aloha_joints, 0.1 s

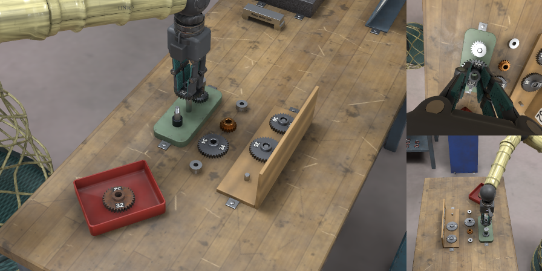R joints 122 10 65 88 -57 -76 -19, 737 133 110, 0 0 -100, 100 -8 0, 23. Torso joints 516. Base. Camera 1271 -795 1042, -33 61 -72, 87 49 2
[2.123, 0.182, 1.137, 1.532, -0.999, -1.319, -0.339, 0.21, 0.516, 0.000, 0.000, 0.000]

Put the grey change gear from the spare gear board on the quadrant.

[2.123, 0.181, 1.136, 1.531, -0.999, -1.318, -0.338, 0.00, 0.516, 0.000, 0.000, 0.000]
